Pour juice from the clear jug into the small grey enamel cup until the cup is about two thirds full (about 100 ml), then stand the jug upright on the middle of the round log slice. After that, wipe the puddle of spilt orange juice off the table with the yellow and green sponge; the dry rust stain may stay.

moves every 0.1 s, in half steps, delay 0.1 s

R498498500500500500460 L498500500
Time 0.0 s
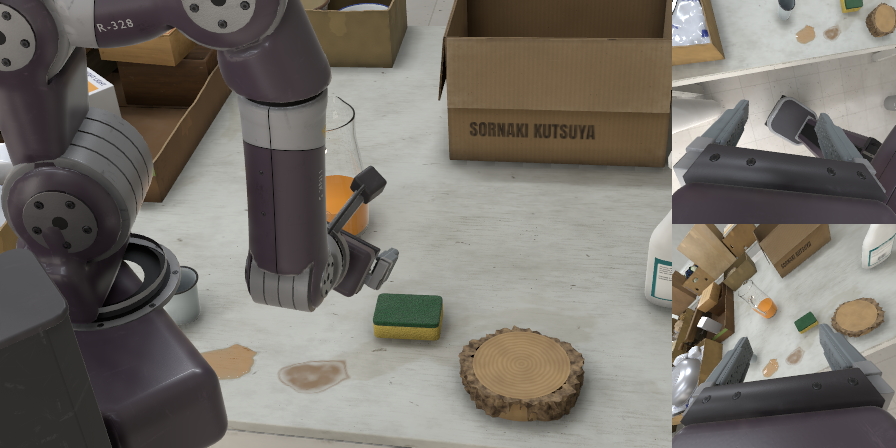C536 R486668475516550585585537462094e474570425 L358657461533590527582487444094e348547407

R500498502502502502460
R499498508506504505460
R500496518509508509482
R503494528515512514500
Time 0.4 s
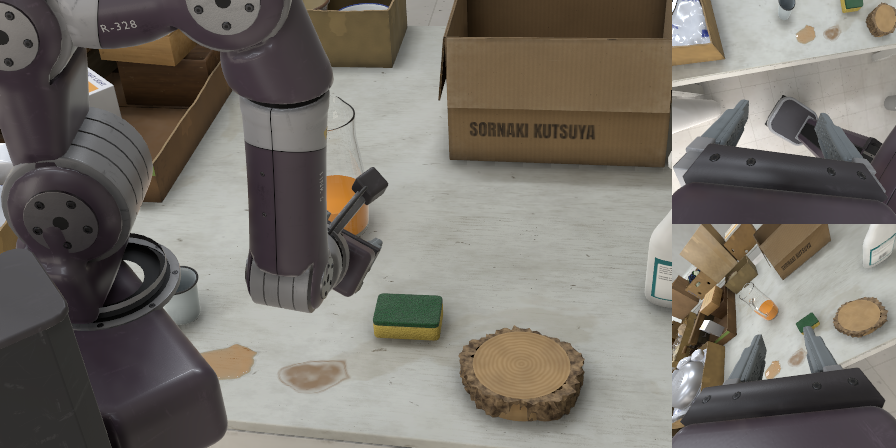C536 R486667476517548586583540461046e474570425 L358657461533590527582487444094e348547407

R504494537520514516500
R504492541522516518500
R503490545524518521500
R503490545524520523500
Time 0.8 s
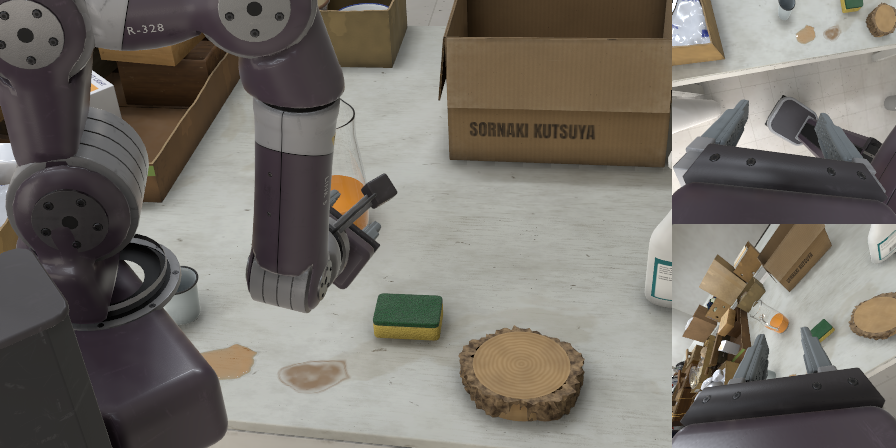C536 R487666484521538590572556460047e477575430 L358657461533590527582487444094e348547407

R502492542524520523500
R502492542524520521500
R500492542526518521500
R500490540526518521500
